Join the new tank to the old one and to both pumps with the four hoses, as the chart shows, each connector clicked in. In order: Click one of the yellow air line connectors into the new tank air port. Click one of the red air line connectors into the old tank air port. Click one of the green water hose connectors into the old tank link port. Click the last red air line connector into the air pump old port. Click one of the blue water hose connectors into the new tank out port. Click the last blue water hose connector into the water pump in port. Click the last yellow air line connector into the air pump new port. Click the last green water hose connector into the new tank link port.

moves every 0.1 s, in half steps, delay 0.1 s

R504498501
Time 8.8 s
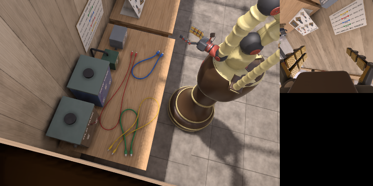C569 R590752457427506568434468432132e651644411

B500503500
B501511500
B503522500
B504533500
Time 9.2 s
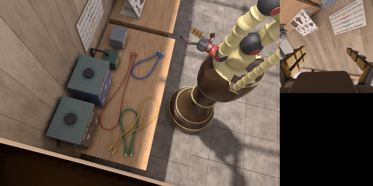C569 R590752455426506567434468432132e650644409

B505543500
B506551501
B507556501
B507558501
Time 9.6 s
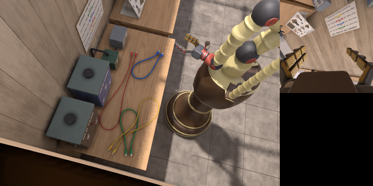C569 R579752438426506567435468431132e641644395

R504496501 B507559500
B506557500
B506553500
B505546501
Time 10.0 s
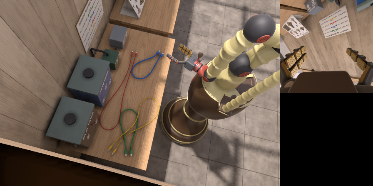C569 R565752418426506567434469431132e628644375

B504537501
B503527500
B502516500
hold
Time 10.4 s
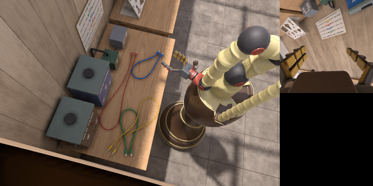C569 R558752406426506567434469431132e619644362

hold
hold
hold
hold
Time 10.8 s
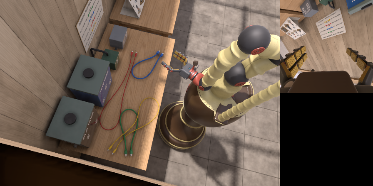C569 R558752406426506567435468431132e619644360

hold
hold
hold
hold
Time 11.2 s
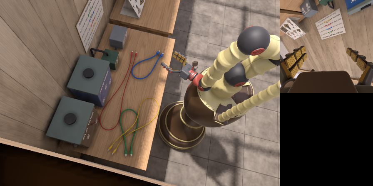C569 R557752405426506567435468431132e618644360

R486498485501500498460
R466498463501500496460
R446498435501500496460
R438498417500502494500
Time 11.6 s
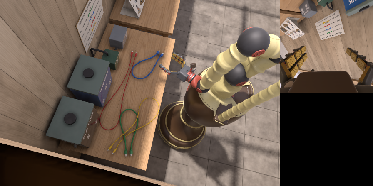C569 R553752400427507568434470431132e617644357

R433500401496508494460
R433502394491514497460
R431502394483520500460
R430502396474526502460
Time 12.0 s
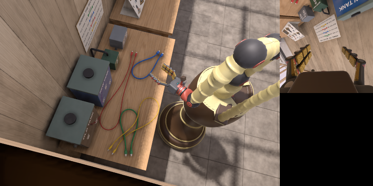C569 R539753379433512573428469438103e612645345

R428502397465530503460
R425504398459534503460
R425504400453536501460
R425504398449536501460
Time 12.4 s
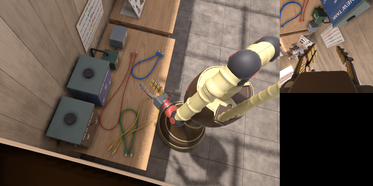C569 R523755357451531581417456466067e605645335

R427504399445534500464
R427504399441532499500
R425504398439528498500
R426502396437526497500
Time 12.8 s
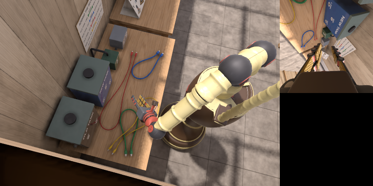C569 R507757335471562573413452506030e596645329

R426502396437524497500
R424502395437522497500
R423504397437518497500
R423502397437516497500
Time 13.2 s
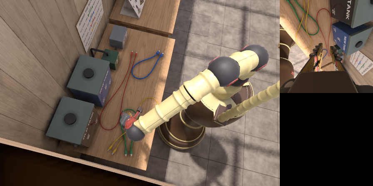C569 R492758311483588544415464539026e586647328

R425502398439514498500
R425500400441512499500
R432500409447510501500
R440498422453510501500
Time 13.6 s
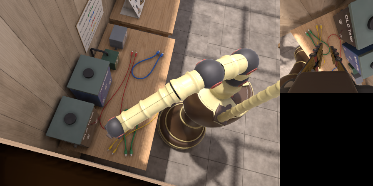C569 R476759289488599506419486558026e575653328

R458500445464508500500
R473496467476504502500
R489496488487502502500
hold
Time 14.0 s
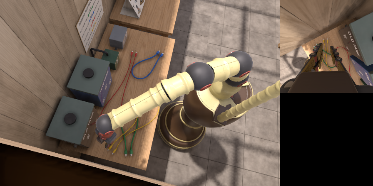C569 R467760277488598485422500563026e568658329

hold
hold
hold
hold
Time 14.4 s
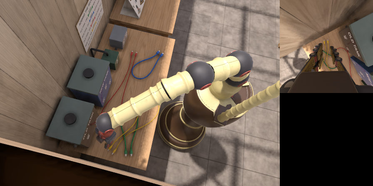C569 R467759277487598484422500563026e568658329

R505496504
R507494505
hold
hold
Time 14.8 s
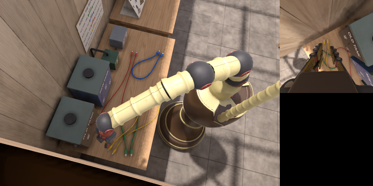C569 R467759278487598484422500563026e568658329

Re493522495
hold
hold
R503502503e489522496
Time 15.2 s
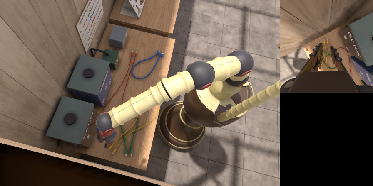C569 R467759278487598484422500563026e568658329

R503510503e489530496
R506520502e489540494
R504524501e489544494
R504534501e491554495
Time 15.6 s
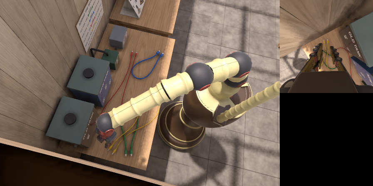C569 R467763278487598484422500563026e568661330

R504542501e489560494
R504550501e489566494
R504554501e487566494
R504552501e487564494
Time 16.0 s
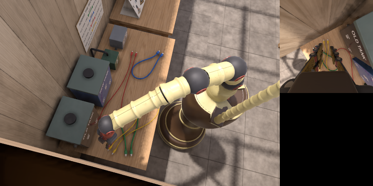C569 R467773278488598484422500563026e568671329

R504548501e489560494
R504540501e491558495
R504540501e489558494
R504538501e489556494
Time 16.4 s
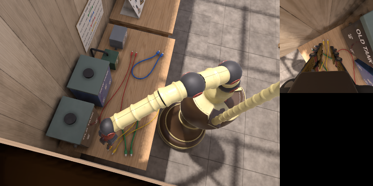C569 R467784278487598484422500563026e568681329

R504538501e489554494
R502536501e491552495
R504536501e489552494
R504534501e489552494
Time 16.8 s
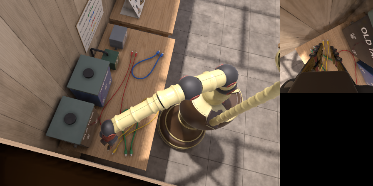C569 R467793278487598484422500563026e568690329

R504536501e491552495
R504536501e489552494
R504532501e491550495
R502532501e491550495
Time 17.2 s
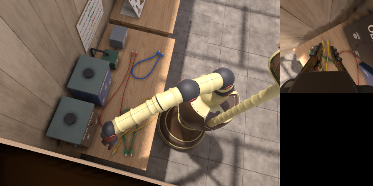C569 R467801278488598484422500563026e568698329

R504534501e491550495
R504536501e489550494
R504532501e491548495
R502530501e491548495
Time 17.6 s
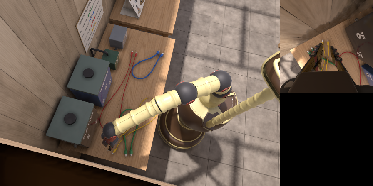C569 R467809278487598484422500563026e568706329

R504532501e491548495
R504530501e491546495
R504530501e491546495
R504528501e491546495
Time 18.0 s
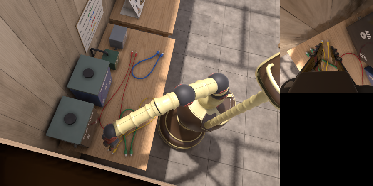C569 R467816278487598484422500563026e568714329

R504532501e491548495
R502530501e491546495
R502528501e491544495
R504528501e491542495
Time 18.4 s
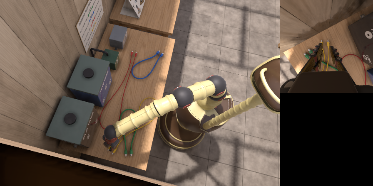C569 R467823278487598484422500563026e568721329

R504528501e491542495
R504526501e491542495
R502526501e492544497
R504530501e491546497
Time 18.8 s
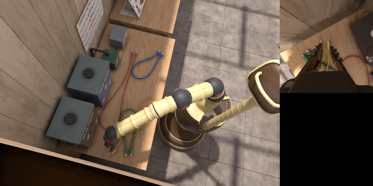C569 R467829278487598484422500563026e568727329

R504528501e491544497
R502522501e492540497
R502512501e494536498
R504504501e492526497
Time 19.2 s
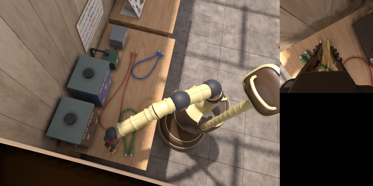C569 R467836278487598484422500563026e568734329

hold
hold
R502498501
hold
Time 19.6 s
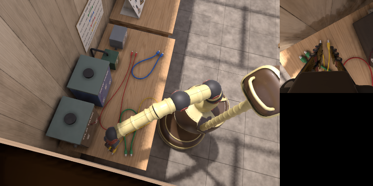C569 R467836278487598484422500563026e568736329

hold
R502508505499498502500
R501526511
R500548517499498502500
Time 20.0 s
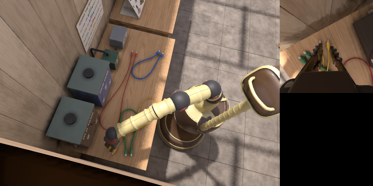C569 R467838278487598484422500562026e568736330

R498560518497496501500
R500560513
R502550507
R504536501
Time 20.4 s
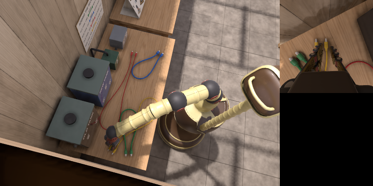C569 R466850281487598482421501561026e565741330

R504526501499500502500
R504516501
hold
hold
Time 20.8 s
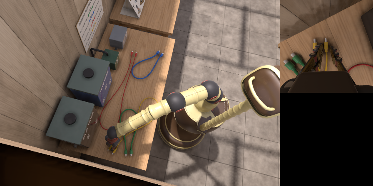C569 R466855281486597482421500561026e564743330

R504500501500500500474
hold
hold
hold
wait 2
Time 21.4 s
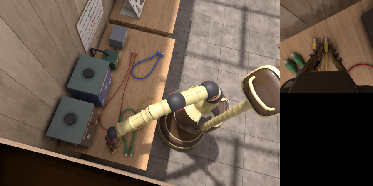C569 R466855281487597482421501561023e564743330

hold
hold
hold
hold
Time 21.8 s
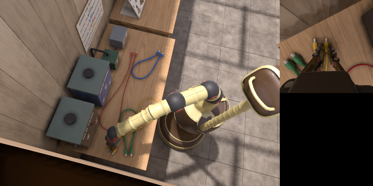C569 R466855281487597482421500561014e564743330

hold
hold
R501476503502502501500
R501450504501506503500
R504418514499514504500
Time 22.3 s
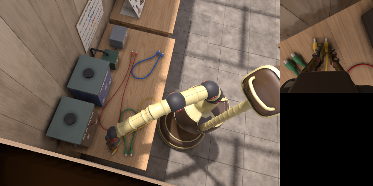C569 R466855282487598482421500561014e565743330

R508404532496520505500
R513416568490526509500
R516444601487532514500
R520464619483536518500
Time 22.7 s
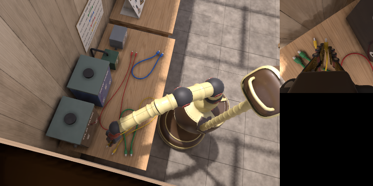C569 R467838288479596481430499571014e573731336

R520464621485538518500
R520466619490538518500
R520470619495536513500
R521472622499536508500
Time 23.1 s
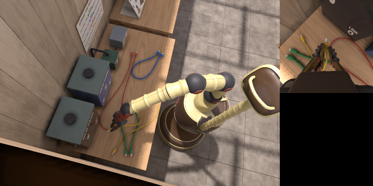C569 R471831313461590478451500587014e588719349

R521472624501538503500
R521472624503538497500
R521472624503538491500e516488527
R521474624503538484500
